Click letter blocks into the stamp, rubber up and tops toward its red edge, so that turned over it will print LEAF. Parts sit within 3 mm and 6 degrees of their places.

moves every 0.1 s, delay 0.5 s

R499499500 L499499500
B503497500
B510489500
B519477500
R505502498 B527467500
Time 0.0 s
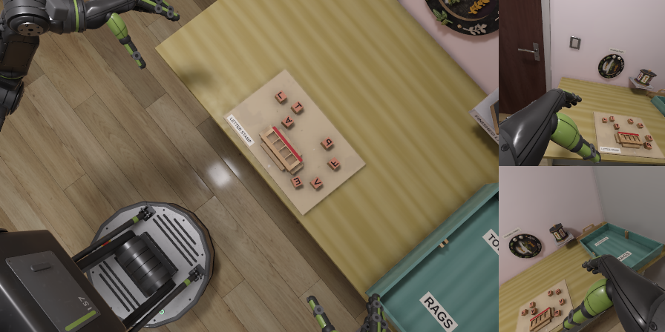C582 R545673214494557582599514498096t515488623i521606624m504606625r487607622l472604602e499695125 L456676341563568462446503416096t515512623i521394624m504394625r487393622l472396602e362700323

B534459501
B538455501
B539455501
B536457500
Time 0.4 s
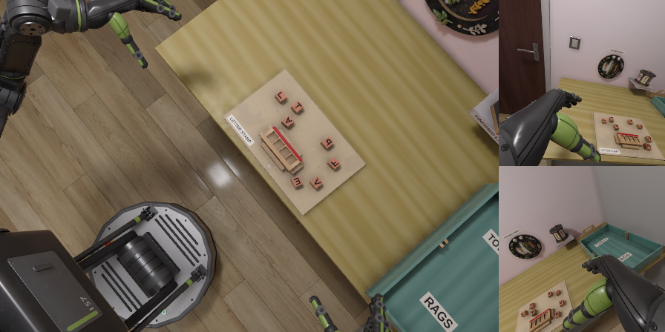C582 R549672214494557582599514498096t515488623i521606624m504606625r487607622l472604602e505695124 L460676341563567462446504416096t515512623i521394624m504394625r487393622l472396602e368700322

B531462500
L495498499 B525471500
B517481500
B507492500
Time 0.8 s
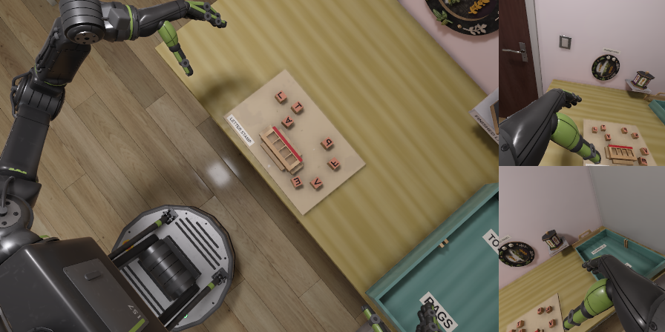C582 R576674209493557582599515498096t515488623i521606624m504606625r487607622l472604602e529695121 L487676336563568462446503416096t515512623i521394624m504394625r487393622l472396602e392700318

hold
hold
hold
hold
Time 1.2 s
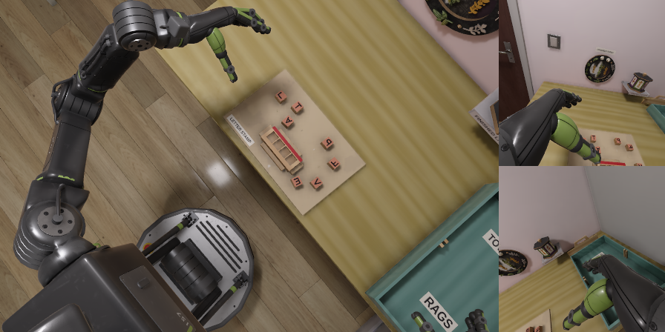C582 R593674207493556582599515498096t515488623i521606624m504606625r487607622l472604602e547695118 L505676333563568462446503416096t515512623i521394624m504394625r487393622l472396602e408700315

hold
hold
hold
hold
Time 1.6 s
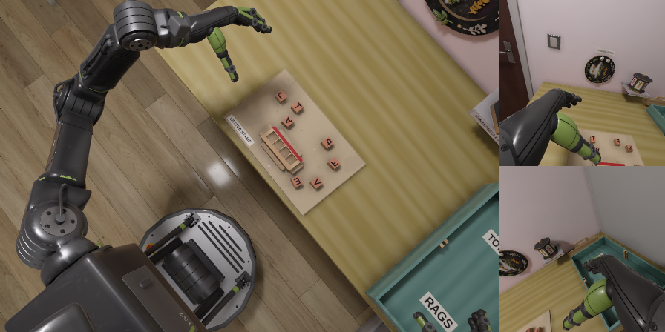C582 R591673207494557582599514498096t515488623i521606624m504606625r487607622l472604602e547695118 L502676334563568462446504416096t515512623i521394624m504394625r487393622l472396602e409700315

hold
hold
Li499500500m500505500r500501500
Li497500500m500529496r500518501l500505503
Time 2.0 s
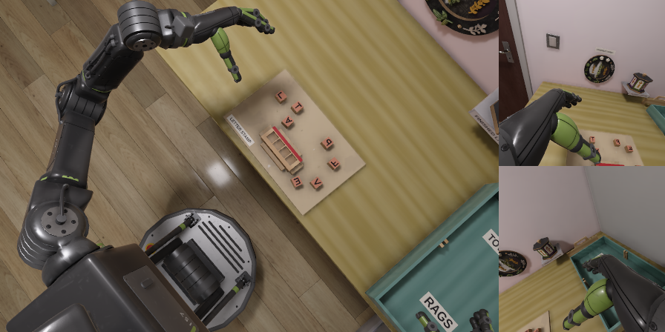C582 R593673207493557582599515498096t515488623i521606624m504606625r487607622l472604602e547695118 L504676334563568462446503416096t515512623i521394624m504394625r487393622l472396602e409700315

Li495500500m501554477r501547490l503533506
Li495500500m502553460r502563461l507560489
Lm502532455r502546449l507558460
Lm501511470r501519456l502531454
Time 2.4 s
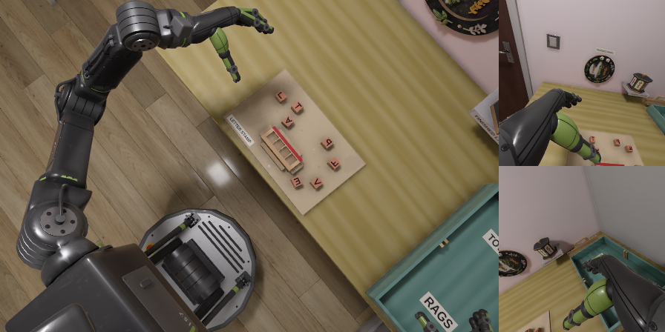C582 R593673207493557582599515498096t515488623i521606624m504606625r487607622l472604602e547695118 L504676334563568462446503416096t515512623i521394624m504395625r487393622l472396602e409700315

Lr501503479l501507471
Lm500501496r501500494l500499489
Lr501500498l501500496
Ll500499497
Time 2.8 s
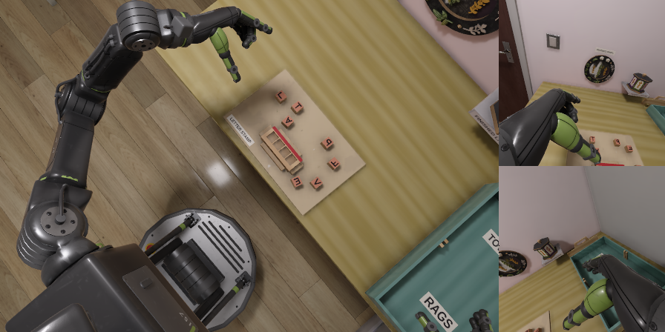C582 R593673207493557582599515498096t515488623i521606624m504606625r487607622l472604602e547695118 L504676334563568462446503416073t515512623i516395624m506454588r489458588l478455593e409700315

Rm500497500 Lr500500499l501500498
Ri498500500m500480498r500487501l500497502
Ri496500500m501453483r500460494l502476507
Ri495500500m502444459r502439468l506444494
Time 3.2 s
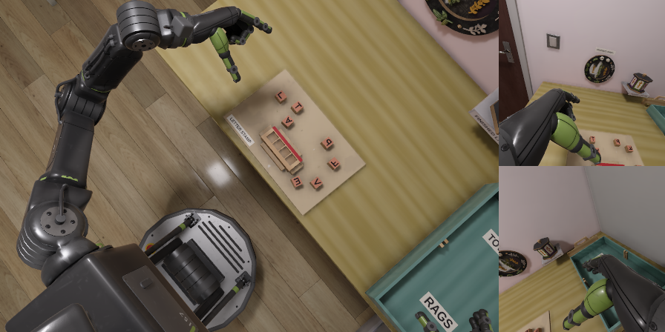C582 R593673207493557582599515498096t515488623i521606624m504606625r487607622l472604602e547695118 L504676334563568462446503416072t515512623i515395624m506456574r490460567l478461562e409700315

Rm502459454r503448451l507438465
Ri498500500m502483466r502474452l505461454
Rr501495473l502489463
Rl500500487
Rm500500499r500500498l501500497
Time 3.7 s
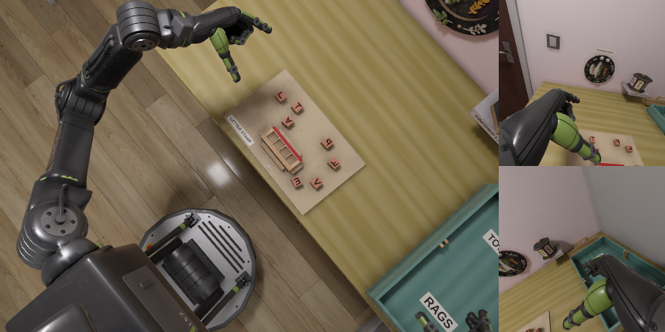C582 R593673207493557582599515498086t515488623i518605624m505572617r487579620l473590608e547695118 L504676334563568462446503416072t515512623i515395624m506456574r490460566l479461560e409700315

Rr500500499l501500498
Rl501500498
hold
Rl500501499 L500500500t500491502i500515502
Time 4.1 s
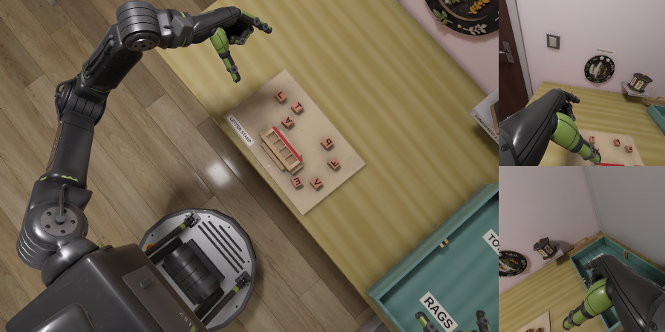C582 R593673207493557582599515498071t515488623i516605624m507543575r490540568l479538563e547695118 L504676334563568462446503416072t515512623i515395624m506456574r490460566l479461560e409700315

L501504500500501500500t500488502i500517502
L504510501499503499500t500488501i500515501
L507518503498505499500t500489500i500511500
L509526504498506499500t500491500i500511500
L510535504498506498500t500490500i500511500
L510541504498506498500t500490500i500511500
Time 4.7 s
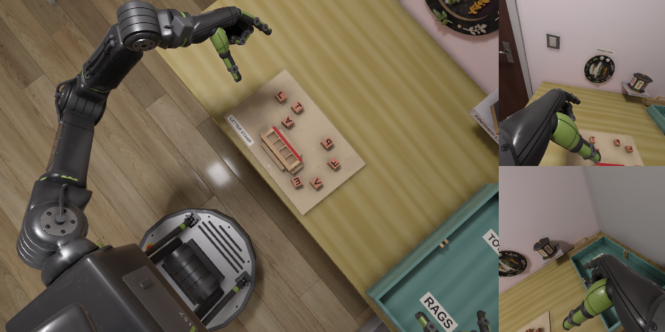C582 R593673207493557582599515498072t515488623i516605624m507543575r490540566l479539560e547695118 L504677334563568462445503416059t515505625i515407626m506456574r490460566l479461560e409700315

L510545504498507498500t500491500i500505500
L511546504498507499500t500491500i500506500
L511547505498506499500t500491500i500504500
L511547505498506498500t500499499i500504499
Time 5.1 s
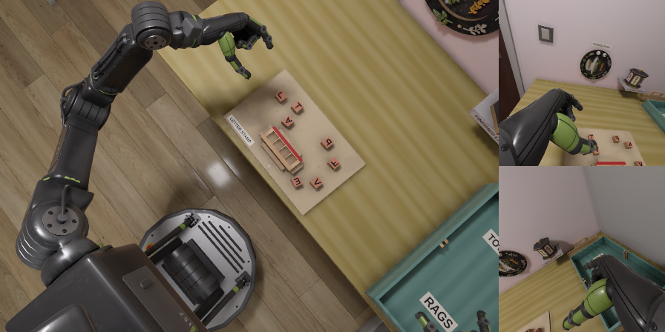C582 R593673207493557582599515498072t515488623i516605624m507543575r490540566l479539560e547695118 L508688335560565454438502421039t515493625i515421626m506456574r490460566l479461560e410706312

L511547504498506498500t501486497i502517496m500500498r500500498l500499498
L511544504499506499500t500497499i500503499m500500501r499500500l500499500
L510539504499506499500t501486497i501512497m500500499r500500498l500500499
L509532503499506499500t499502501i498492502m500500501r500500501l500500501
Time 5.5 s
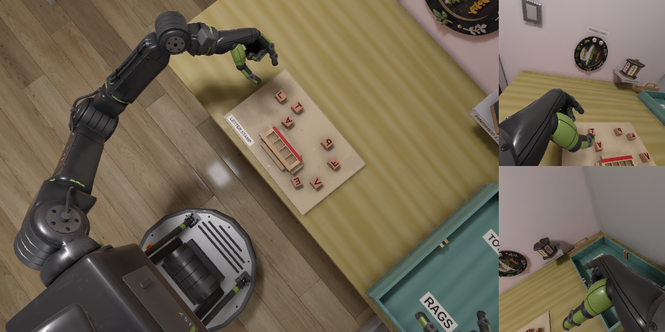C582 R593673207493557582599515498072t515488623i516605624m507543575r490540566l479539560e547695118 L513708337557562446431501428024t515482625i515428626m506457574r490460566l479461560e413713307

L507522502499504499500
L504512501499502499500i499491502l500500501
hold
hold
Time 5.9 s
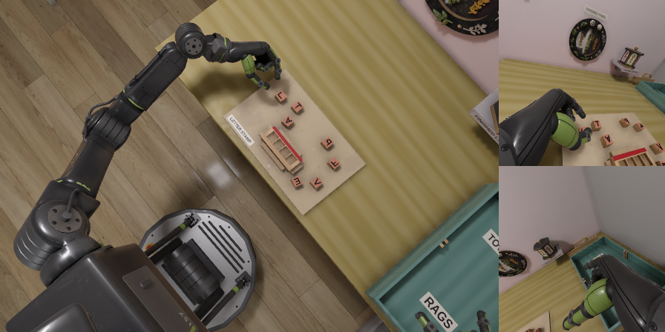C582 R593673207493557582599515498072t515488623i516605624m507543575r490540566l479539560e547695118 L518728338552559439424500435012t516473623i516437624m506457574r490460565l479461559e419717303

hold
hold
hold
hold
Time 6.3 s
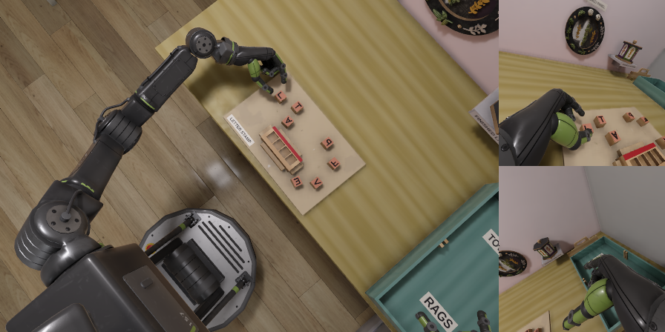C582 R593673207493557582599515498072t515488623i516605624m507543575r490540566l479539560e547695118 L520735339550558436421500438017t515475624i515431625m506457574r490460566l479461560e424718303

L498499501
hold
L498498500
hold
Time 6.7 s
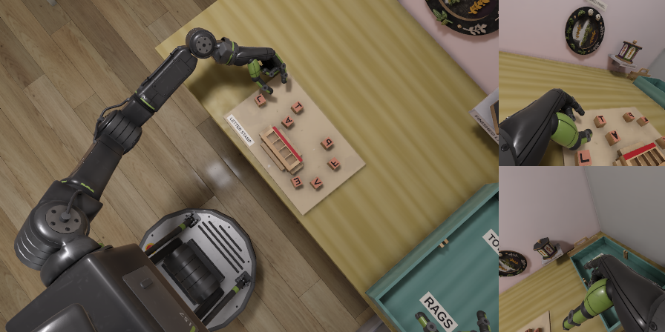C582 R593673207493557582599515498072t515488623i516605624m507543575r490540566l479539560e547695118 L520735339551558436421500438017t515476624i515430625m506457574r490460566l479461560e424718303

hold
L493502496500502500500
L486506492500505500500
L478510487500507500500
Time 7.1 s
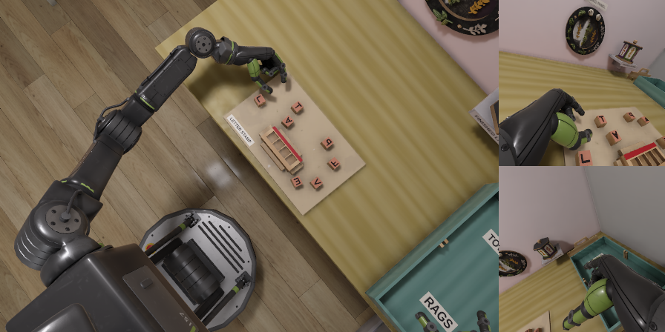C582 R593673207493557582599515498072t515488623i516605624m507543575r490540566l479539560e547695118 L520734339551558436421500438017t515476624i515430625m506457574r490460566l479461560e423718303

L474513485500509500500
L480514488500507500500
L489513494500504500500t500495500i500505500
L496509498
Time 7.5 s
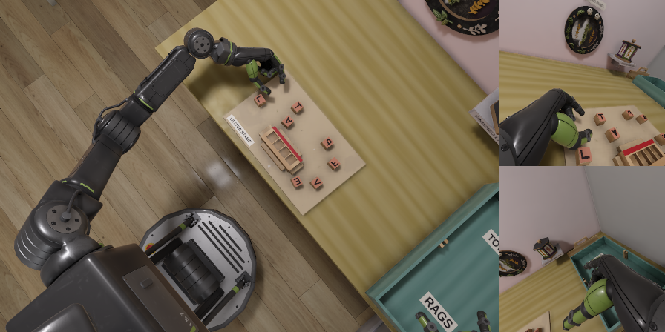C582 R593673207493557582599515498072t515488623i516605624m507543575r490540566l479539560e547695118 L517736337548558434419500441017t515476624i515430625m506457574r490460566l479461560e421719302

L499505499t500495500i500505500
Lt500496500i500505500
Lt500496500i500505500
Lt500498499i500504499
